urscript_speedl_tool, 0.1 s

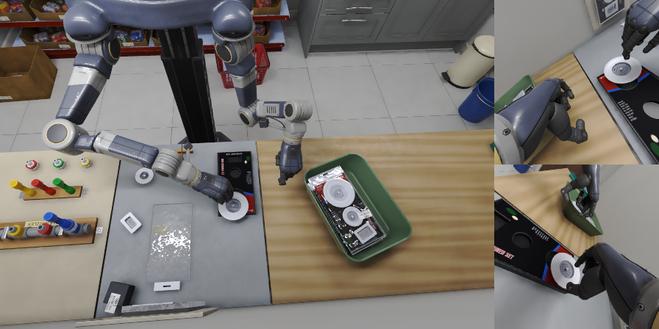R -69 870 317, 17 96 -22, 98 -18 -5, 22, tips 15 21 124, 15 73 125, 6 44 75, -10 40 66, -21 39 60. L 125 853 400, -16 99 -3, -5 2 100, 31, tips 16 -15 107, 16 -78 107, 6 -44 74, -9 -40 66, -21 -39 59. Base. Camera 951, 2 89 45, 100 -2 0

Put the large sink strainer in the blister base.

speedl(in_tool([-0.039, 0.003, 0.005, 0.09, -0.25, -1.13]), a=5) # right
rq_move(196) # right
set_thumb([0.000, 0.000, 0.000]) # right
set_index([0.000, 0.000, 0.000]) # right
set_middle([0.000, 0.000, 0.000]) # right
set_ring([0.000, 0.000, 0.000]) # right
set_little([0.000, 0.000, 0.000]) # right
speedl(in_tool([0.000, 0.000, 0.000, 0.00, 0.00, 0.00]), a=5) # left
rq_move(173) # left
set_thumb([0.000, 0.000, 0.000]) # left
set_index([0.000, 0.000, 0.000]) # left
set_middle([0.000, 0.000, 0.000]) # left
set_ring([0.000, 0.000, 0.000]) # left
set_little([0.000, 0.000, 0.000]) # left
set_base([0.000, 0.000, 0.00])
